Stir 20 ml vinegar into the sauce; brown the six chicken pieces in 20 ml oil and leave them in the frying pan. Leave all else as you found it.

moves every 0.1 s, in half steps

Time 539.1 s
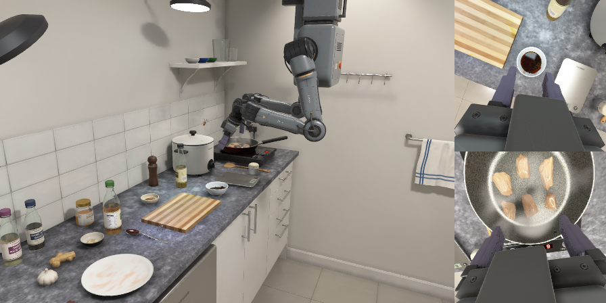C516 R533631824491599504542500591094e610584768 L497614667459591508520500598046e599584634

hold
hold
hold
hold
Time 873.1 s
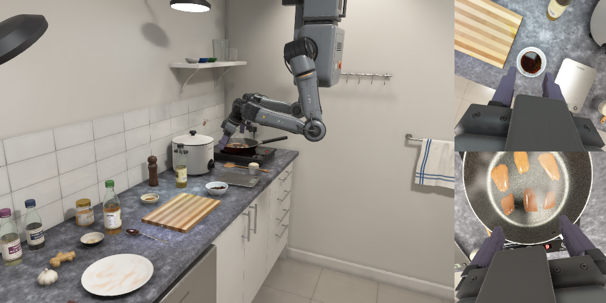C516 R533631825490599504542500591094e610584769 L497614667459591508520500598046e599584634

hold
hold
hold
hold
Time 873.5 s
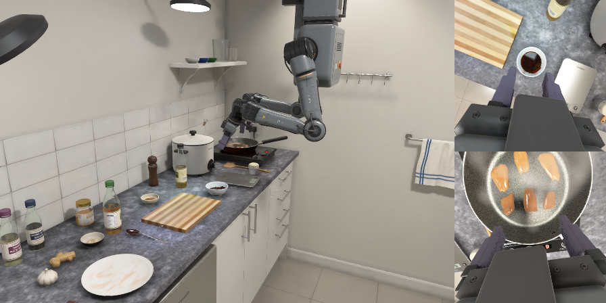C516 R533631825490599504542500591094e610584769 L497614667459591508520500598046e599584634

hold
hold
hold
hold
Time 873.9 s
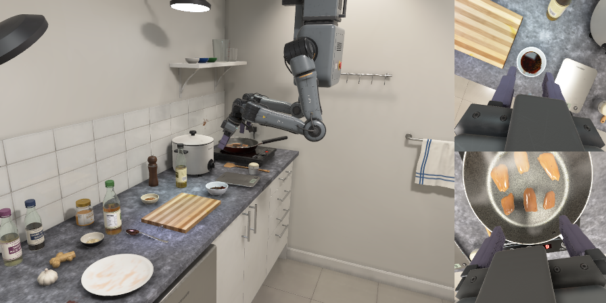C516 R533631825490599504542500591094e610584769 L497614667459591508520500598046e599584634

hold
hold
hold
hold
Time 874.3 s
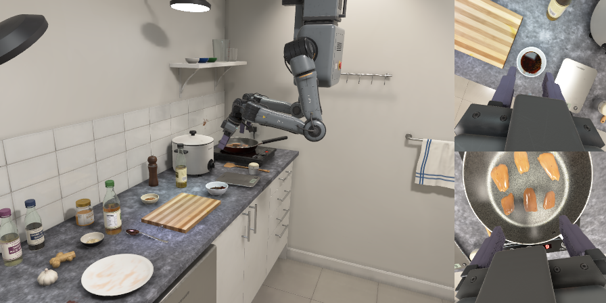C516 R533631825490599504542500591094e610584769 L497614667459591508520500598046e599584634

hold
hold
hold
hold
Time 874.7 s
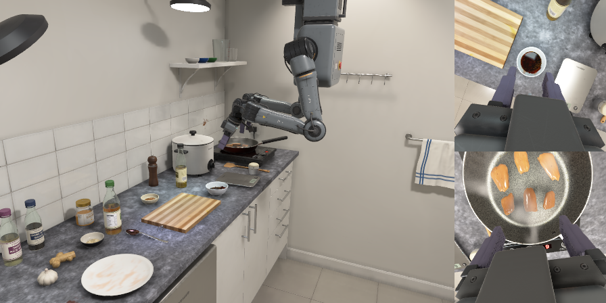C516 R533631825490599504542500591094e610584769 L497614667459591508520500598046e599584634

hold
hold
hold
hold
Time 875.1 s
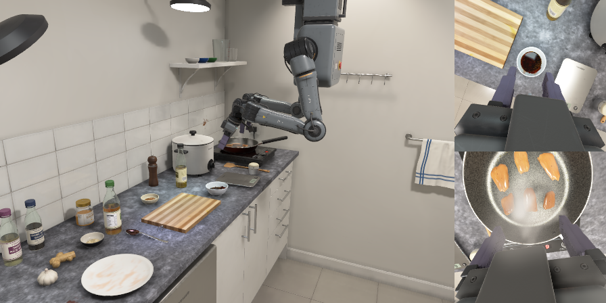C516 R533631825490599504542500591094e610584769 L497614667459591508520500598046e599584634

hold
hold
hold
hold
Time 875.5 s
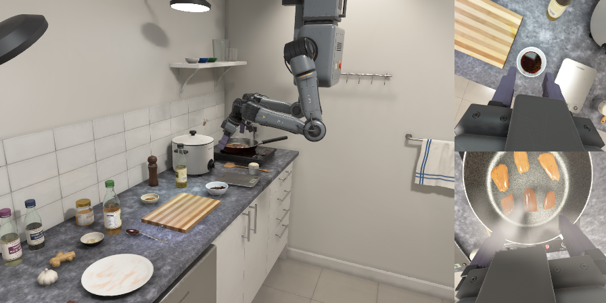C516 R533631825490599504542500591094e610584769 L497614667459591508520500598046e599584634

hold
hold
hold
hold
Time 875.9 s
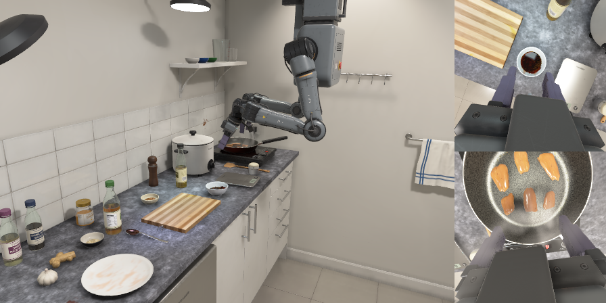C516 R533631825490599504542500591094e610584769 L497614667459591508520500598046e599584634

hold
hold
hold
hold
